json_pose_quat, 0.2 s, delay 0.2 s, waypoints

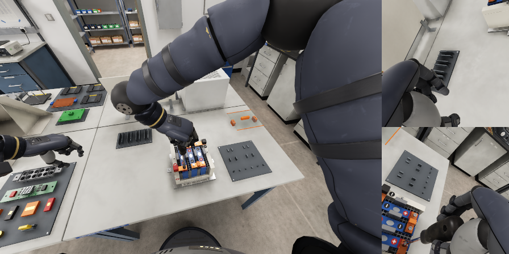R 396 13 304, 1 -1 -100, 0 -100 1, 26, tips 14 25 124, 24 65 125, 6 67 126, -10 43 56, -22 42 51. L 388 402 243, 0 0 -100, -82 57 0, 19, tips 15 -23 125, 16 -70 125, 6 -43 74, -10 -40 66, -21 -39 59. Base. Camera 126 -2 675, 67 -4 -74, -5 -100 0
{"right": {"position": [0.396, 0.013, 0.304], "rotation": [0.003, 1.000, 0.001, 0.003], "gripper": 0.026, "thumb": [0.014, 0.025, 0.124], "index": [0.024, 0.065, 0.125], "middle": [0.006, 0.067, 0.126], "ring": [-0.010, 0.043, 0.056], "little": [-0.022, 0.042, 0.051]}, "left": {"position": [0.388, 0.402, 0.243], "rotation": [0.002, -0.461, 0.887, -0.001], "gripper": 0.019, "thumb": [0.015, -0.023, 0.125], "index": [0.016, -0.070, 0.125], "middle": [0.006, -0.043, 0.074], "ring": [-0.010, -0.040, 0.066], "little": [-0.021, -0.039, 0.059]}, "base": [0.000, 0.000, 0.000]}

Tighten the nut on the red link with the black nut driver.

{"right": {"position": [0.399, 0.011, 0.303], "rotation": [0.003, 1.000, -0.001, 0.001], "gripper": 0.011, "thumb": [0.018, 0.043, 0.119], "index": [0.022, 0.056, 0.122], "middle": [0.005, 0.058, 0.123], "ring": [-0.010, 0.043, 0.055], "little": [-0.021, 0.042, 0.052]}, "left": {"position": [0.390, 0.400, 0.243], "rotation": [0.001, -0.461, 0.887, -0.001], "thumb": [0.016, -0.023, 0.125], "index": [0.015, -0.070, 0.125], "middle": [0.006, -0.044, 0.074]}}
